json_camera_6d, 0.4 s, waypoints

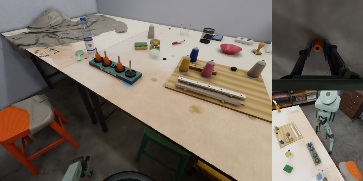R -366 642 925, 1 74 67, 99 8 -10, 37. Base. Camera 1133, 0 -74 -67
{"arm": {"position": [-0.366, 0.642, 0.925], "rotation": [0.126, -0.669, 0.732, 0.992, 0.080, -0.098], "gripper": 0.037}, "base": [0.000, 0.000, 0.000]}

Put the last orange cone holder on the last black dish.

{"arm": {"position": [-0.366, 0.644, 0.927], "rotation": [0.126, -0.669, 0.732, 0.992, 0.081, -0.096], "gripper": 0.000}, "base": [0.000, 0.000, -0.001]}
